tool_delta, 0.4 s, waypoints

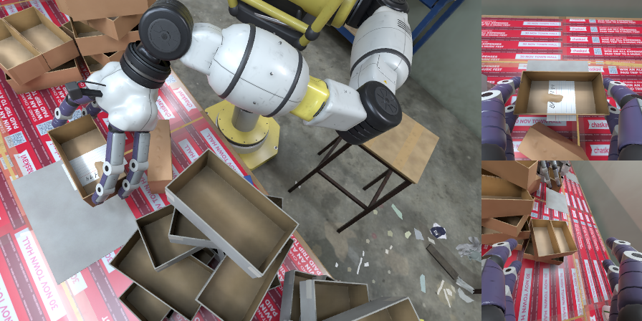R -597 504 835, 18 57 -80, -77 -43 -47, 202, tips 30 -117 235, 29 116 235, -29 116 235, -29 -116 235. L -235 590 288, -50 79 -36, -59 -1 81, 186, tips 29 106 237, 29 -105 237, -29 -106 236, -29 107 236. Camera 762, 16 88 45, 98 -18 0

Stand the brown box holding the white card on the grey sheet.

R500500500500501500500 L497482581500505501485t500493501i500514503m500515504r500483505
